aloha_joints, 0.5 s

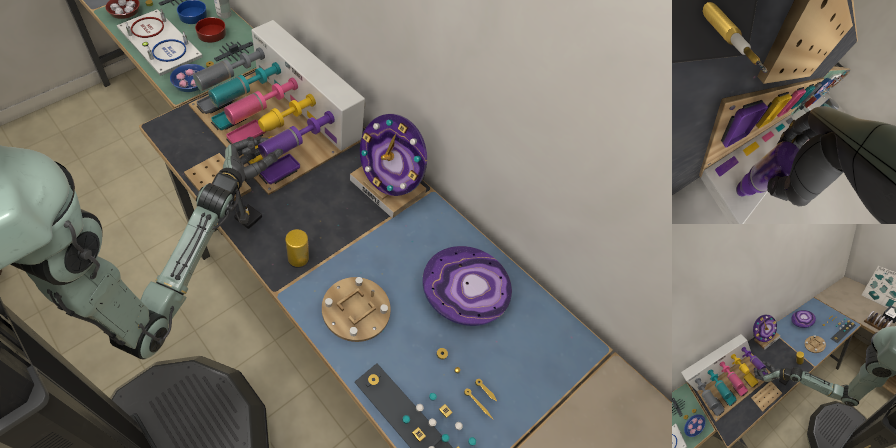R joints -27 -2 109 14 -31 -119, 631 271 115, 100 -1 -2, 1 94 -34, 46, tips 19 23 149, 32 89 150, 8 89 150, -13 51 68. Torso joints 604. Base. Camera 131 -615 1210, 36 44 -82, 78 -63 1
[-0.473, -0.028, 1.910, 0.247, -0.548, -2.084, 0.40, 0.019, 0.023, 0.149, 0.032, 0.089, 0.150, 0.008, 0.089, 0.150, -0.013, 0.051, 0.068, 0.604, 0.000, 0.000, 0.000]

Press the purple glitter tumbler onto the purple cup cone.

[-0.444, 0.018, 1.856, 0.300, -0.550, -2.135, 0.27, 0.025, 0.074, 0.129, 0.028, 0.061, 0.143, 0.007, 0.064, 0.141, -0.013, 0.051, 0.068, 0.604, -0.001, 0.000, 0.001]
